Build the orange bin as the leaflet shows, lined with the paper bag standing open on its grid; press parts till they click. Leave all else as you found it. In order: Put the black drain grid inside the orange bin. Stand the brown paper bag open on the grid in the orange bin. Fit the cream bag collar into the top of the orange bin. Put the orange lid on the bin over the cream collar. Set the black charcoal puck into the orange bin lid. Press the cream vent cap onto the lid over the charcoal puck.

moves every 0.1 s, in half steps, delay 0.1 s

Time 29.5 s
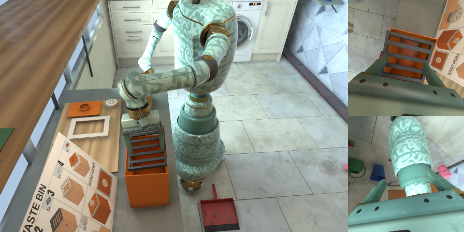C539 R474739622550577459564500577110e475648690 L476643388512597480401511491092e524598445

L495518493493502507500
L498522496489500511500
L502528500487500514500
L504540504491500511500
L505556506495500509500
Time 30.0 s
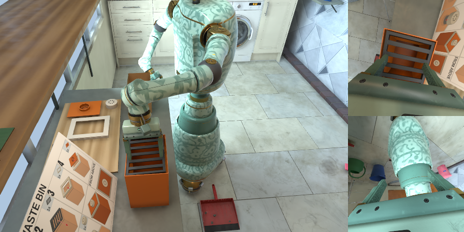C539 R474739622550577459564500577110e475648690 L475649387506596474400504492092e530602443

L502578504496500504500
L502594502
L502604502
L502606502
L502600502
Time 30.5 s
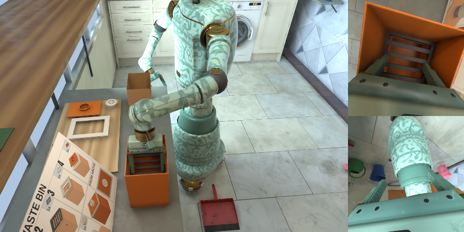C539 R474739622550577459564500577110e475648690 L476673387503596471400500491092e534613443

L500584500
L500564500
L500542502
L502520502
hold
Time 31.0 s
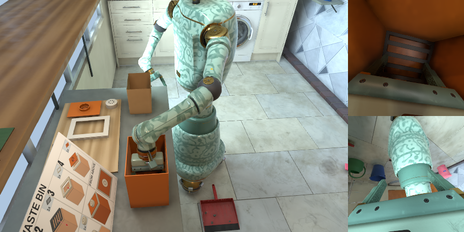C539 R474739622550577459564500577110e475648690 L476691387503596471400500491092e531620445

hold
hold
hold
L500498500
L500496500
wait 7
L500500500500500500490
